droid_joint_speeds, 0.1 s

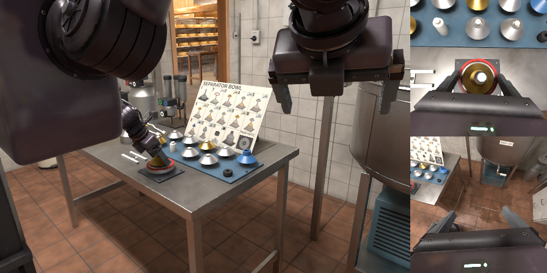R joints 154 2 79 143 84 28 -72, 272 -420 1154, 66 15 -73, 30 -95 8, 110. L joints 21 69 -55 118 -32 -42 -83, 449 252 821, 51 -5 -86, -9 -100 0, 90. Torso joints 756. Base. Camera -118 -564 1250, 66 67 -34, 70 -71 -4

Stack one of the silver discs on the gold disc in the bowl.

[0.00, 0.00, 0.00, 0.00, 0.00, 0.00, 0.00, 0.00, 0.21, 0.22, 0.29, 0.37, -0.76, 0.06, 0.63, 0.18, 0.000, 0.000, 0.000, 0.00]
